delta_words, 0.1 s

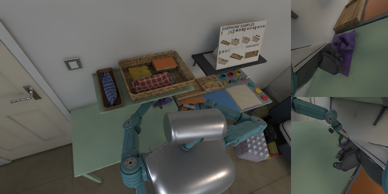R 334 974 537, -40 86 -31, -66 -3 75, 15, tips 15 32 125, 21 62 125, 4 62 126. L 156 1080 700, 2 100 3, -39 3 -92, 17, tips 15 -31 124, 21 -62 125, 4 -63 125. Base. Camera 1095, 5 81 58, 100 -6 0

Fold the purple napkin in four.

R right 0 close 1t501501500i500500500m500500500 L left 1 down 3 close 1t500500500i500500500m500500500 B500500500
